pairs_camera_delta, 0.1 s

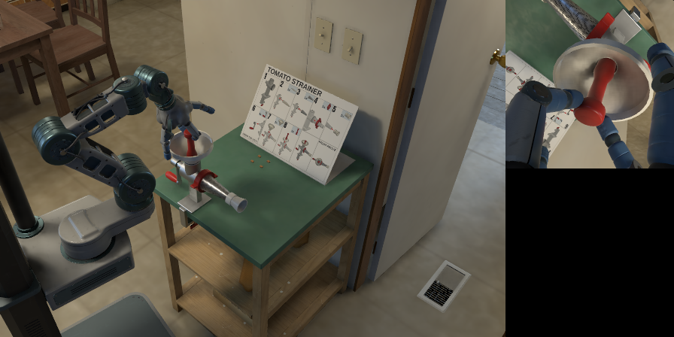R -195 -110 1578, 29 47 83, -70 -50 52, 29, tips 0 -24 156, 97 0 156, 0 24 157, -97 0 156. Base. Camera 2031, 0 -75 -66

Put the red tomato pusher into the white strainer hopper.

position x=+0 y=+4 z=+3 rotation rx=+0.2 ry=+0.2 rz=-0.2 grip=-15 thumb thumb_x=+0 thumb_y=+26 thumb_z=-14 index index_x=+1 index_y=+0 index_z=+0 middle middle_x=+0 middle_y=-44 middle_z=-33 ring ring_x=+0 ring_y=+0 ring_z=+0 | base forward=+0 left=+0 turn_left=+0.0
